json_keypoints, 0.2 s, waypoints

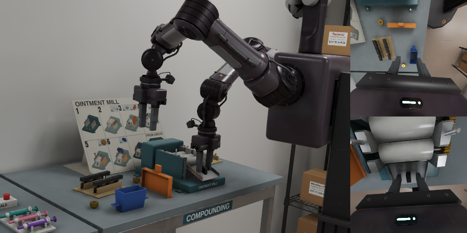R 391 0 74, 0 0 -100, -20 -98 0, 40. L 459 272 252, 0 -1 -100, -96 27 0, 44. Base. Camera -428 1528 549, 52 -84 -17, -84 -54 8
{"right": {"points": [391.1, 0.2, 194.2, 396.8, 29.4, 74.2, 385.0, -29.1, 74.2]}, "left": {"points": [458.1, 272.3, 371.6, 427.9, 280.1, 251.4, 489.2, 263.2, 251.7]}, "base": [0.0, 0.0, 0.000]}

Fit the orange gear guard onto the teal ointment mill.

{"right": {"points": [391.1, -1.2, 219.3, 397.5, 28.4, 99.4, 385.7, -30.1, 99.2]}, "left": {"points": [461.2, 253.2, 355.0, 430.3, 261.1, 235.0, 491.8, 244.2, 235.0]}, "base": [0.1, 0.1, 0.000]}
